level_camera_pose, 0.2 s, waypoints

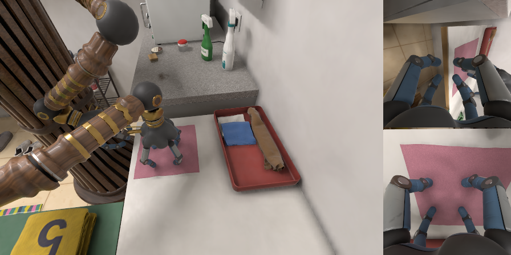R -137 581 400, 0 100 0, 64 0 77, 100, tips 0 -60 179, 60 0 179, 0 59 179, -59 0 179. L -321 578 496, 77 63 5, 40 -55 73, 49, tips 0 34 179, 34 0 179, 0 -34 179, -34 0 179. Base. Camera 1419, -4 74 68, 100 5 0
R466645350500600500564500577100t500500500i500500500m500500500r500500500 L420644374577563505540445573049t500500500i500500500m500500500r500500500 B500500500

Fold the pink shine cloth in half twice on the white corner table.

R465646350499600500565501576100m500501500 L420645374577563505541445573048i499500500m500501500r501500500
